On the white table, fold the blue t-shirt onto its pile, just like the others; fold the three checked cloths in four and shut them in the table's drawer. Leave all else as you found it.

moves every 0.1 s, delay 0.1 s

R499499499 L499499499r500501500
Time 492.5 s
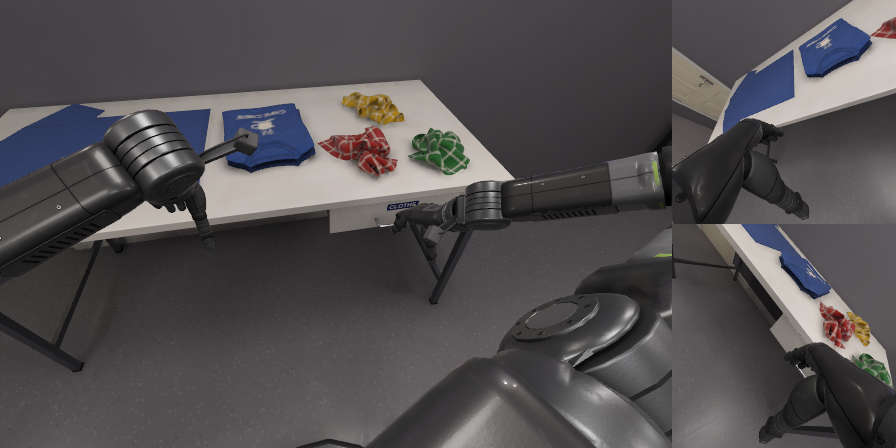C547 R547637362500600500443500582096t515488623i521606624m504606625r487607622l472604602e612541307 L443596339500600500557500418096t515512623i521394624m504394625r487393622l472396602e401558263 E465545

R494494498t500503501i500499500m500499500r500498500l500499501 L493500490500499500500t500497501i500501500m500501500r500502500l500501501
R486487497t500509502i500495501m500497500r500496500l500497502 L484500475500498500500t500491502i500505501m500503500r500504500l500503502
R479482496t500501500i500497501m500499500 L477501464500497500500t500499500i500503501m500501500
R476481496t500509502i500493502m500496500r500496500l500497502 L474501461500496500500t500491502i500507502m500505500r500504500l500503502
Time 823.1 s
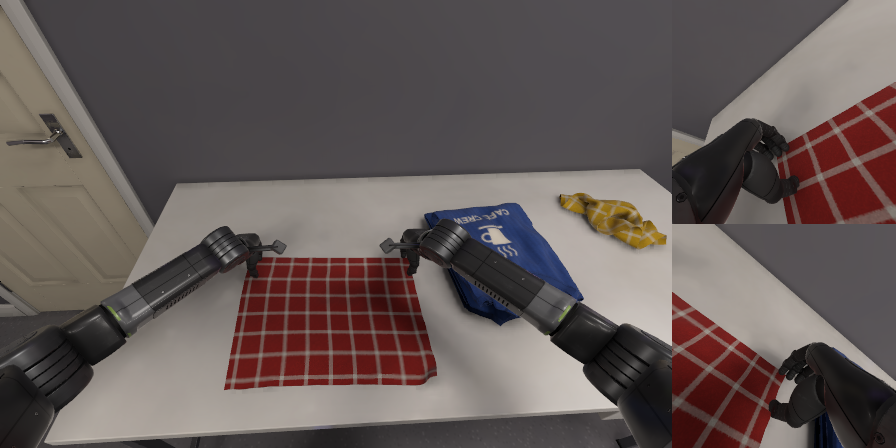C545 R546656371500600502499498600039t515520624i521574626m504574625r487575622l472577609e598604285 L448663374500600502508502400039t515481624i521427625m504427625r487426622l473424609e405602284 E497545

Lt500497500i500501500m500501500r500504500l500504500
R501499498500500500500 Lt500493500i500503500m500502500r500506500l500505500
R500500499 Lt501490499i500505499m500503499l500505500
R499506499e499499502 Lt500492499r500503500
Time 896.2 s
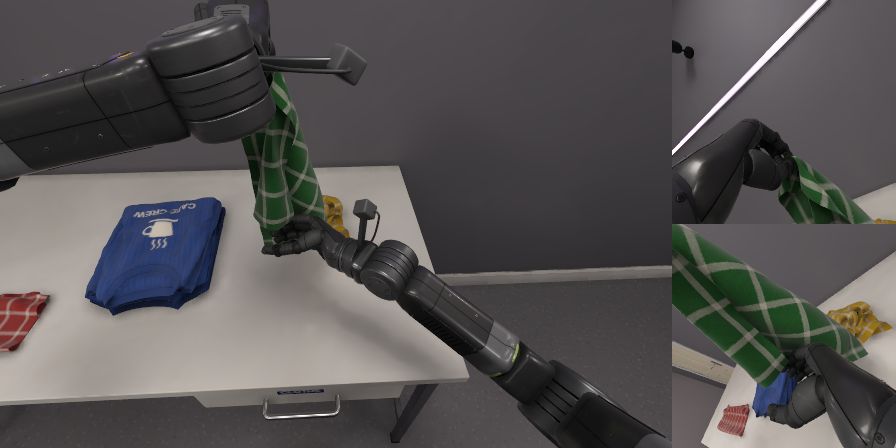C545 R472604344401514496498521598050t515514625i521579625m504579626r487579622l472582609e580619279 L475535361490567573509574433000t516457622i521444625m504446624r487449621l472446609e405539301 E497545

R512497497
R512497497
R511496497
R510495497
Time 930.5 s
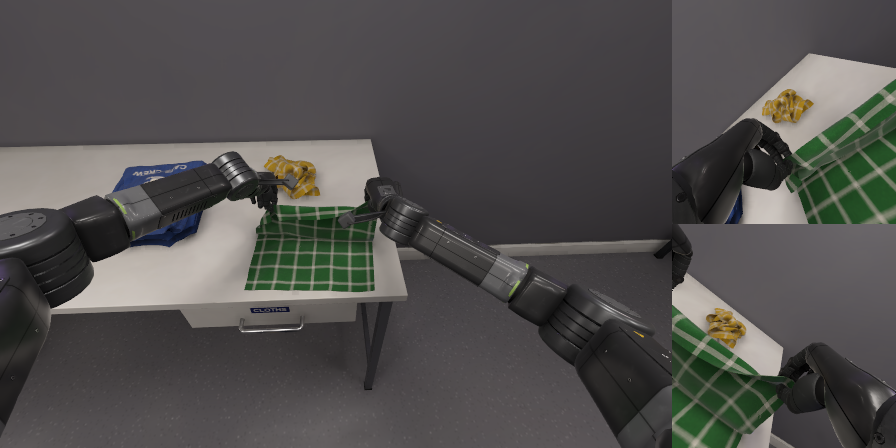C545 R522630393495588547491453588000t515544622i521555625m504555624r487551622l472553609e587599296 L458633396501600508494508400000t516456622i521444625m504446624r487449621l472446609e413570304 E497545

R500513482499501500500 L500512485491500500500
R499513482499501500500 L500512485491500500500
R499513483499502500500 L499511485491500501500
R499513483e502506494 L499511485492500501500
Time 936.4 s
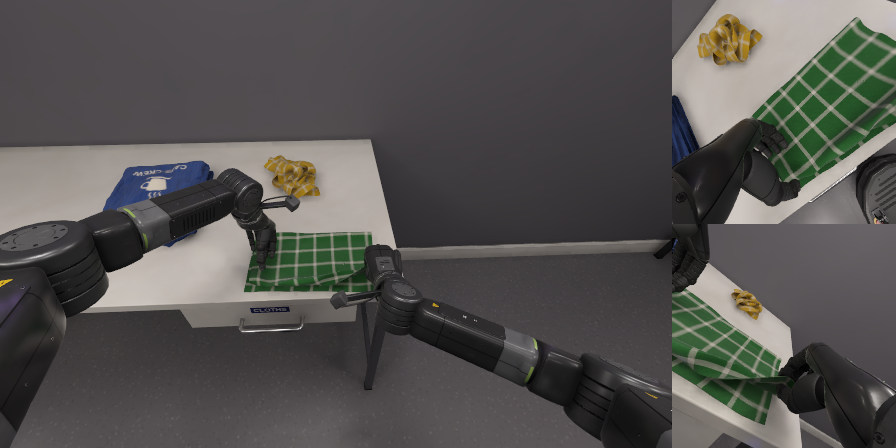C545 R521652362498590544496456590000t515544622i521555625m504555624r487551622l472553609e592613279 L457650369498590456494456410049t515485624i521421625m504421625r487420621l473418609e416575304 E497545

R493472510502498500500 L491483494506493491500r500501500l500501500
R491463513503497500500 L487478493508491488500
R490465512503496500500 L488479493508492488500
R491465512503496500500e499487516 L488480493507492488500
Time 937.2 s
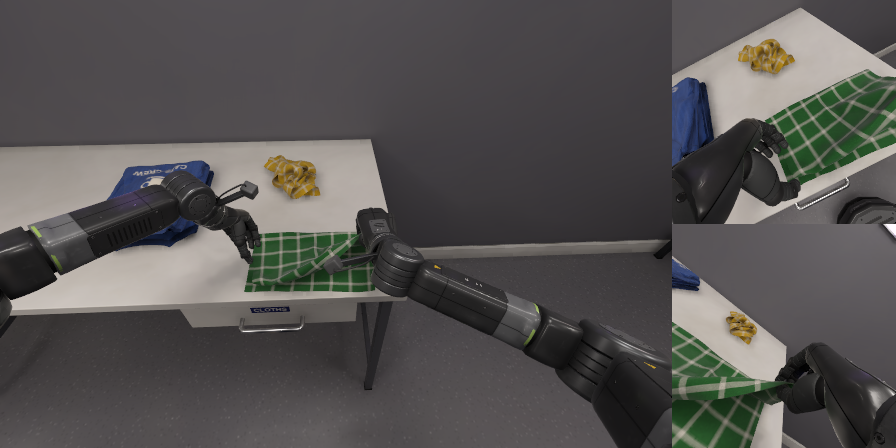C545 R516629371495587549490451586000t515544622i521555625m504555624r487551622l472553609e591606289 L451638366529592475503473404049t515485624i521421625m504421625r487421622l473419609e392572291 E497545

R488465508503497501500 L491487492508491488500
R487465507504497501500 L492488492508491487500
R487465507504497501500 L492488493508491487500
R487465507504496501500 L492489493508490487500
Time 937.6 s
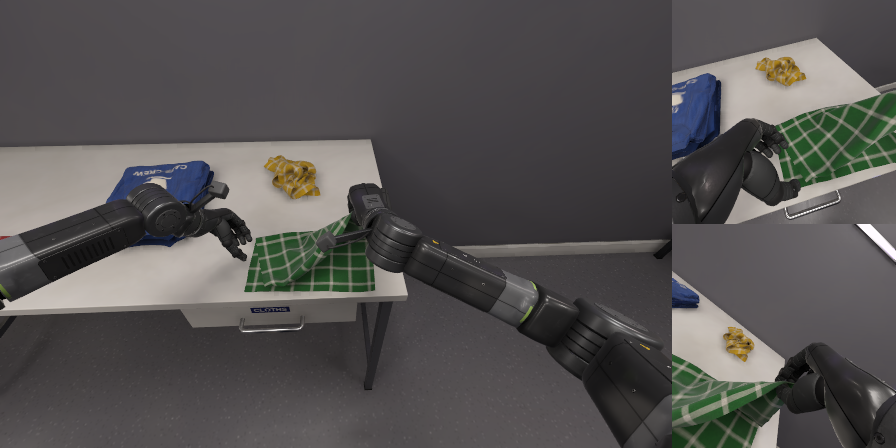C545 R511616375491585552486447584000t515544622i521555625m504555624r487551622l472553609e589601294 L448632364547588490512482402048t515485624i521422625m504422625r487421622l473419609e383573281 E497545

R488466507504497501500e492485515 L493489492508491487500
R488465508504497501500 L493489492508491487500e486501477
R488465507504497501500 L493489492508491488500
R488465506504496501500 L494490493508491488500
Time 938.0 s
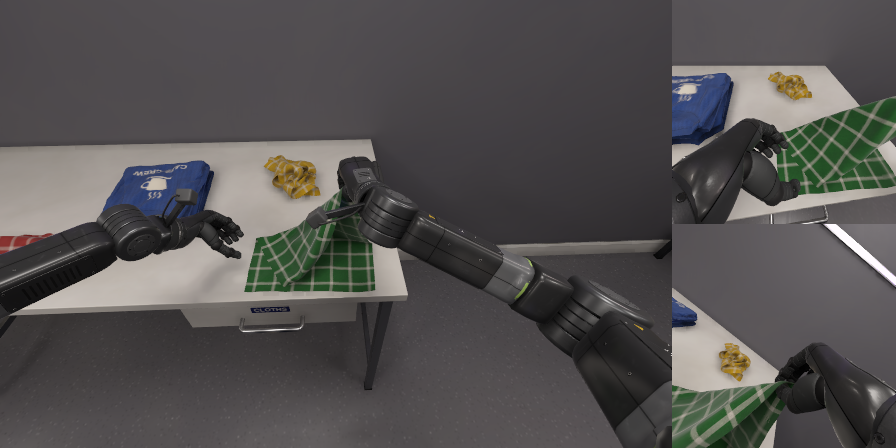C545 R505602379488582557483442580000t515544622i521555625m504555624r487551622l472553609e586596300 L445628362562578507523490403048t515485624i521422625m504422625r487421622l473419609e376574271 E497545

R489465505504497501500 L495491493508491487500
R491464504503497501500 L498492494508491488500
R494463502503497501500 L501493495507492489500
R496462500503497501500 L504495495507492489500
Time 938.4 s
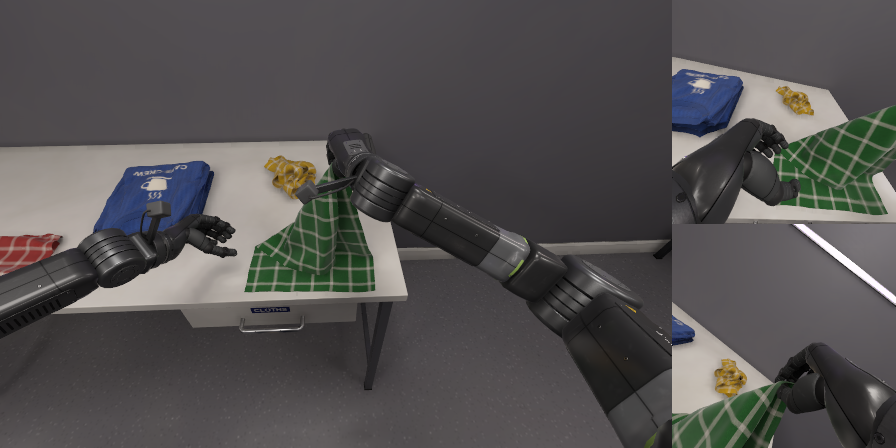C545 R500588381484579560480438576000t515544622i521555625m504555624r487551622l472553609e582591304 L443624360572565524534496406048t515485624i521422625m504422625r487421622l473419609e373578262 E497545

R497462499504498501500e498481510 L505496496507492489500
R497462498504498501500 L505497496507492490500
R498461498503498501500 L505496497507492490500
R498461498503497501500 L505496497507493490500
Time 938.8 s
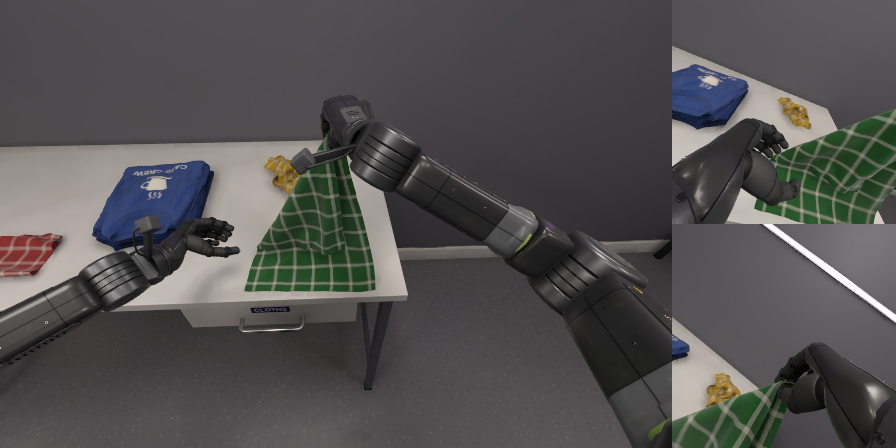C545 R498573382482575563478434572000t515544622i521555625m504555624r487551622l472553609e581583308 L445622359578551537544499410048t515485624i521422625m504422625r487421622l473419609e374588255 E497545

R498461499503497501500 L505497497507493489500
R498462499503497502500 L505497497506492489500
R497462498504498502500 L506497497506492490500
R497462498504498501500e497481506 L506496497507492490500
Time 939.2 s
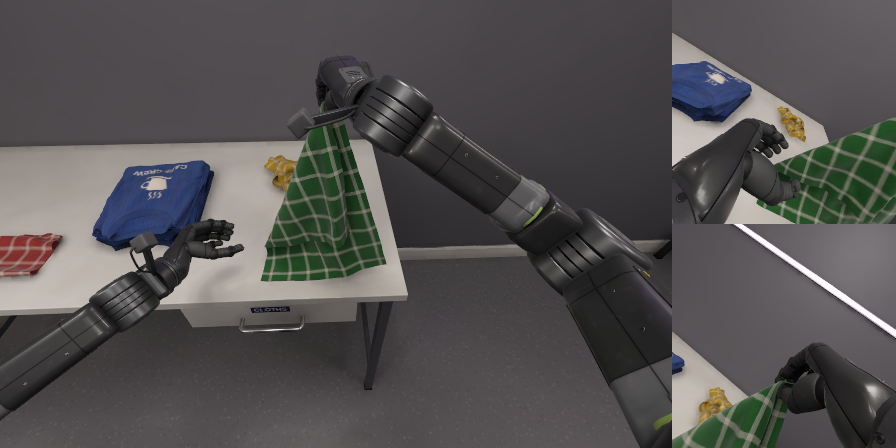C545 R496557382478573565476431569000t515544622i521555625m504555624r487551622l472553609e580576311 L446620359580535549553500415048t515485624i521422625m504422625r487421622l473419609e380601248 E497545

R497464498503498501500e497479506 L505497497507493490500
R499476498502498501500 L503498498504495494500
hold
hold
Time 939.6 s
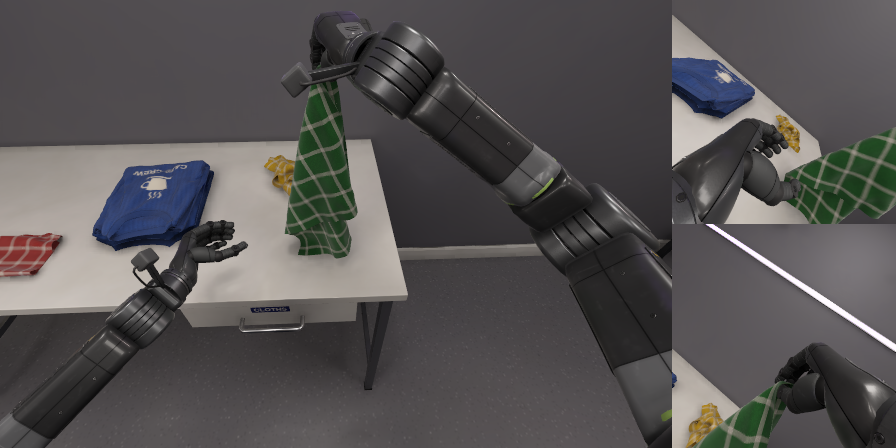C545 R495544382475570567476428565000t515544622i521555625m504555624r487551622l472553609e578569314 L448619359578521559560500420048t515485624i521422625m504422625r487421622l473419609e390614241 E497545

hold
hold
hold
R502498498
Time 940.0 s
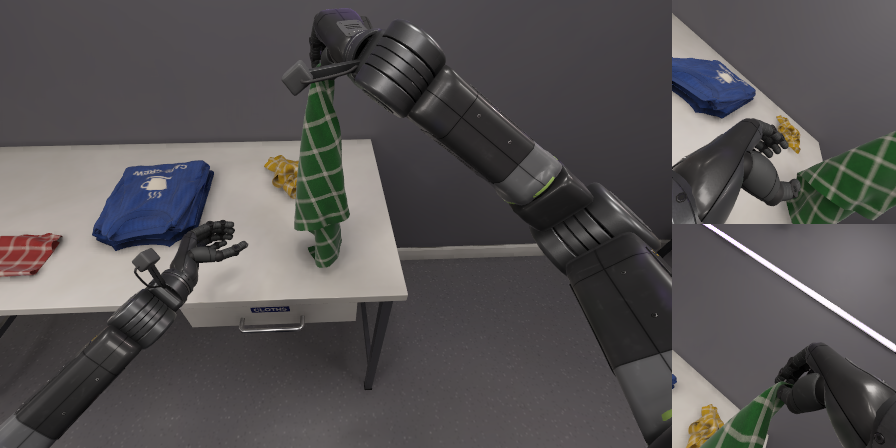C545 R495544382475569567476428565000t515544622i521555625m504555624r487551622l472553609e578569313 L448619359578521559561500421048t515485624i521422625m504422625r487421622l473419609e390614241 E497545

R503498498 L502499498
hold
hold
hold
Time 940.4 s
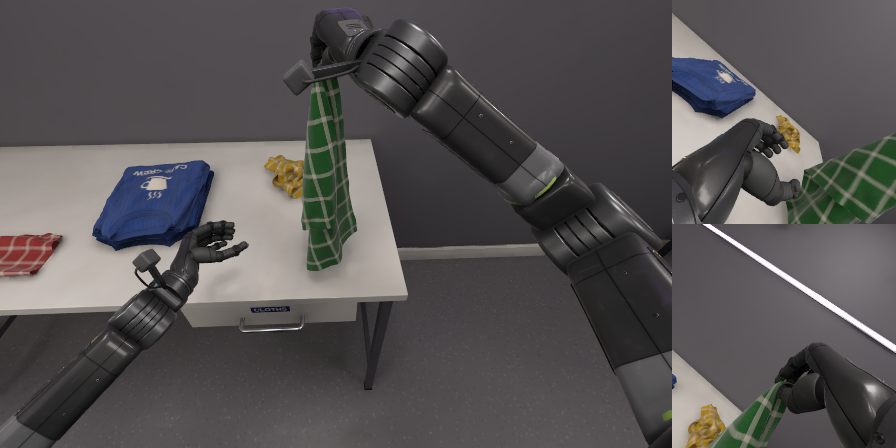C545 R495544382475569567476428565000t515544622i521555625m504555624r487551622l472553609e579569313 L448619358578521559561500421048t515485624i521422625m504422625r487421622l473419609e391614241 E497545

hold
hold
hold
hold
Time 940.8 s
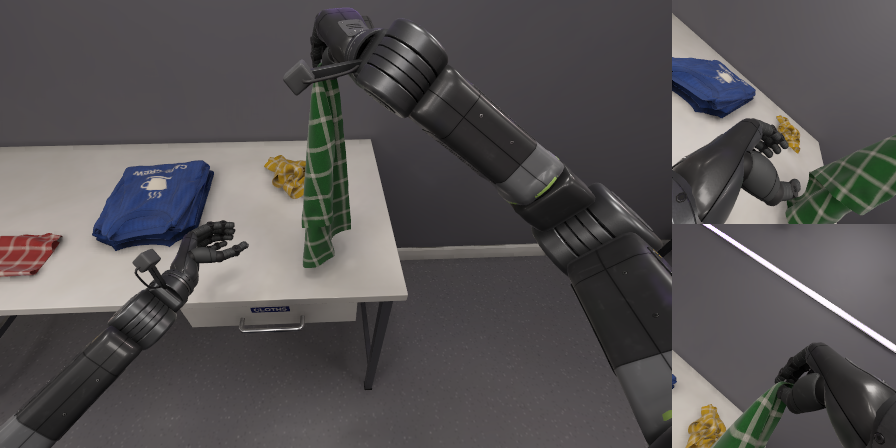C545 R495544382475569567476428565000t515544622i521555625m504555624r487551622l472553609e579569313 L448619358578521559561500421048t515485624i521422625m504422625r487421622l473419609e391614241 E497545

hold
hold
hold
hold
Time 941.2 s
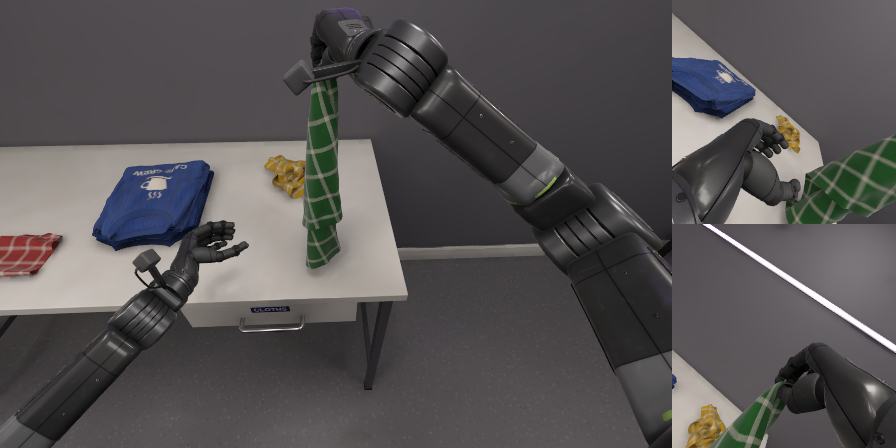C545 R495544382475569567476428565000t515544622i521555625m504555624r487551622l472553609e578569313 L448619358578521559561500421048t515485624i521422625m504422625r487421622l473419609e391614241 E497545

hold
hold
hold
hold
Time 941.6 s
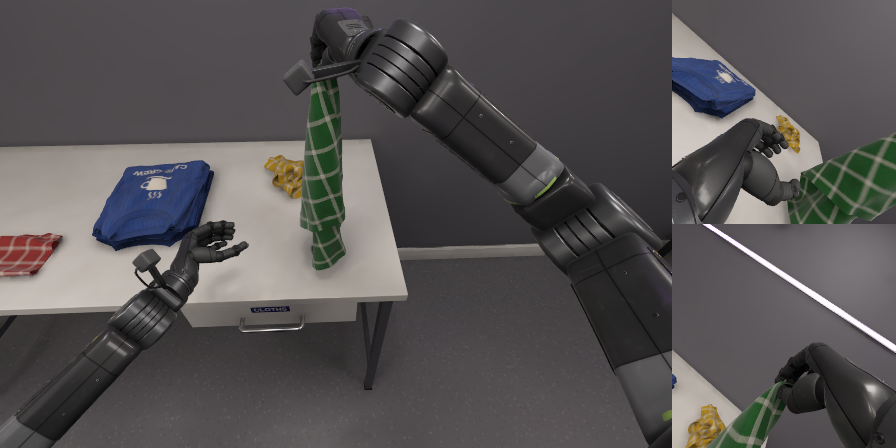C545 R495544382475569567476428565000t515544622i521555625m504555624r487551622l472553609e578569313 L448619358578521559561500421048t515485624i521422625m504422625r487421622l473419609e391614241 E497545

hold
hold
hold
hold
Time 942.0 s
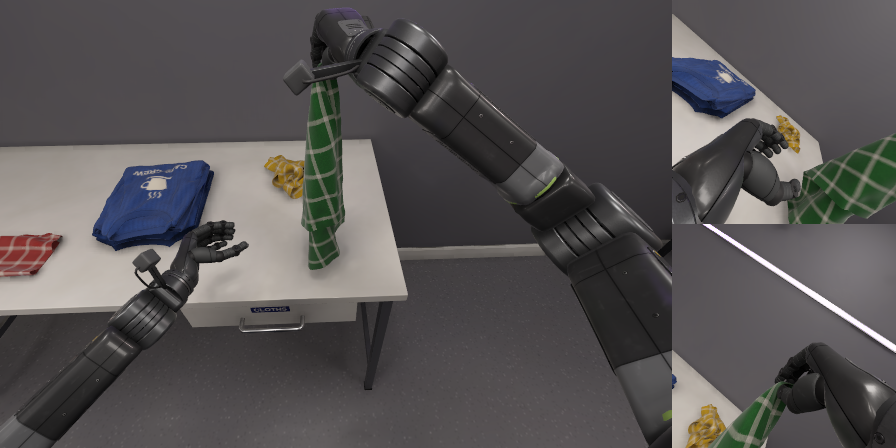C545 R495544382475569567476428565000t515544622i521555625m504555624r487551622l472553609e578569313 L448619358578521559561500421048t515485624i521422625m504422625r487421622l473419609e390614241 E497545

hold
hold
hold
hold
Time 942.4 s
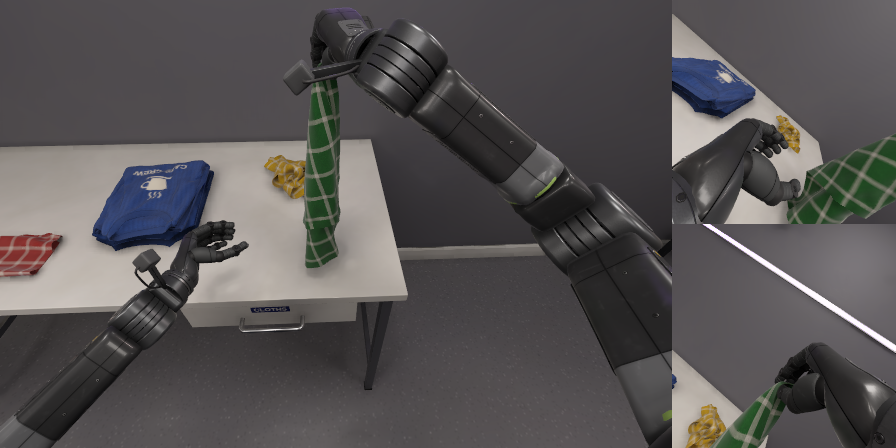C545 R495544382475569567476428565000t515544622i521555625m504555624r487551622l472553609e578569313 L448619358578521559561500421048t515485624i521422625m504422625r487421622l473419609e390614241 E497545

hold
hold
hold
hold
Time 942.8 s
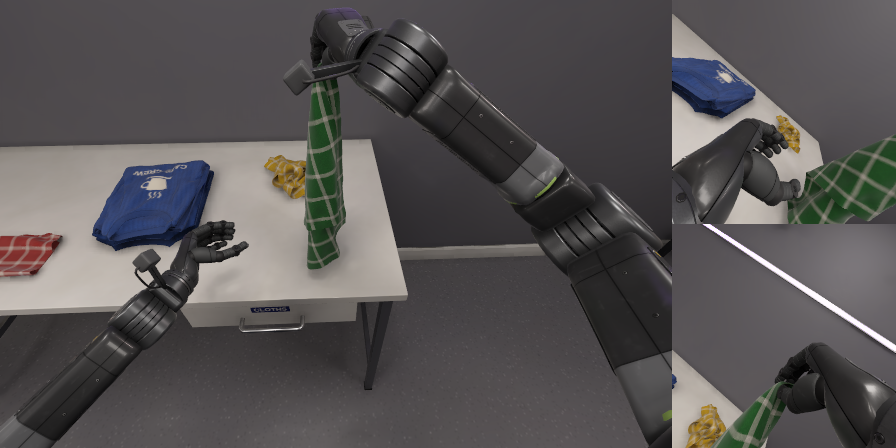C545 R495544382475569567476428565000t515544622i521555625m504555624r487551622l472553609e578569313 L448619358578521559561500421048t515485624i521422625m504422625r487421622l473419609e391614241 E497545

hold
B504506500
B512518499
B521530498
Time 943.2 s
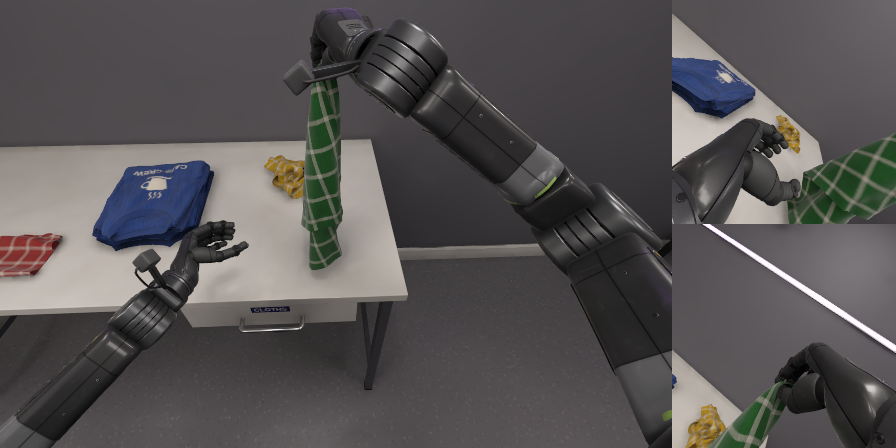C545 R495543382474569567476428565000t515544622i521555625m504555624r487551622l472553609e578569314 L448618359578521559561500421048t515485624i521422625m504422625r487421622l473419609e390614241 E497545

R493501503 L494502503500500499500 B526537498
L493503504 B524534499
B517525499
hold
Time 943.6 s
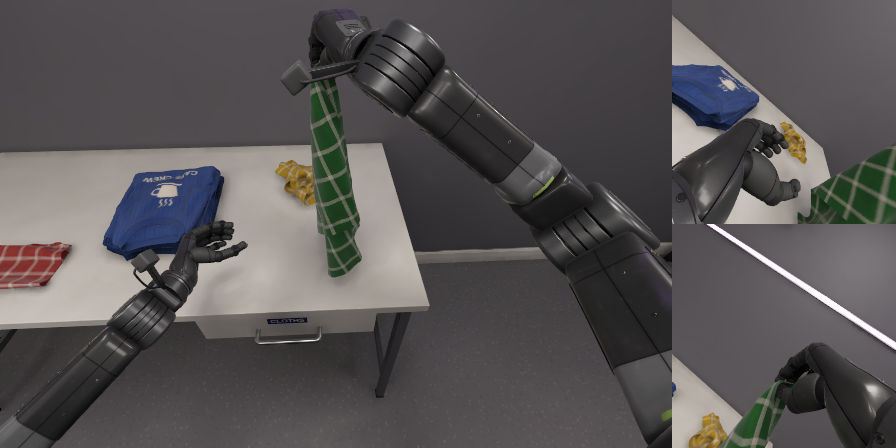C545 R495544381475570567475428565000t515544622i521555625m504555624r487551622l472553609e579569313 L448619358578521560561500421048t515485624i521422625m504422625r487421622l473419609e391614240 E497545

hold
hold
hold
hold
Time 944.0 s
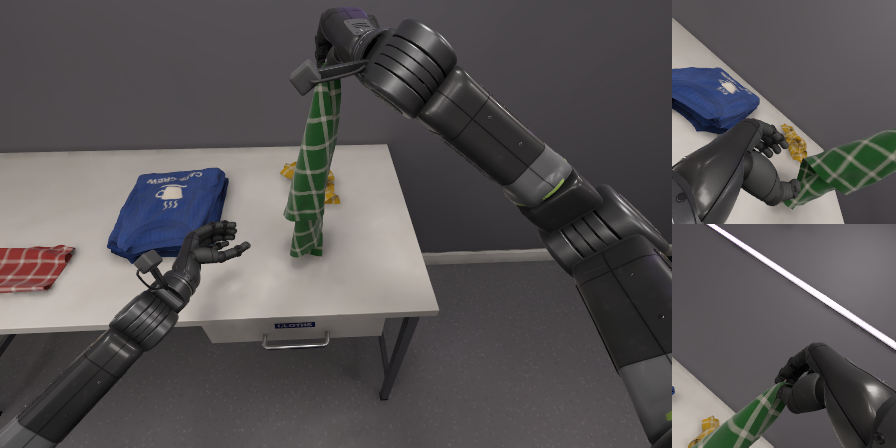C545 R497543381474569568476428565000t515544622i521555625m504555624r487551622l472553609e580569313 L449618358578521559561501420048t515485624i521422625m504422625r487421622l473419609e391615241 E497545

hold
hold
hold
hold
